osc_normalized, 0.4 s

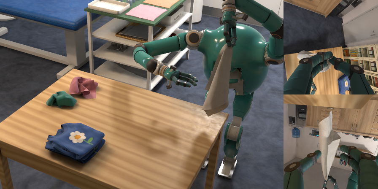R 555 -79 955, 19 98 -6, -96 18 -19, 45, tips 0 -32 145, 12 31 146, -12 31 147. L 574 81 1214, 64 30 -71, 77 -20 60, 0, tips 0 3 142, 12 -4 144, -12 -7 145. Base. Camera 2165 428 1978, -75 -36 -55, -45 89 2

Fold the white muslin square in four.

[-0.032, 0.040, 0.011, 0.001, 0.002, -0.016, 0.28, 0.000, 0.000, 0.000, 0.000, 0.000, 0.000, 0.000, 0.000, 0.000, 0.000, 0.000, 0.000, 0.000, 0.000, 0.000, 1.00, 0.000, 0.000, 0.000, 0.000, 0.000, 0.000, 0.000, 0.000, 0.000, 0.000, 0.000, 0.000]
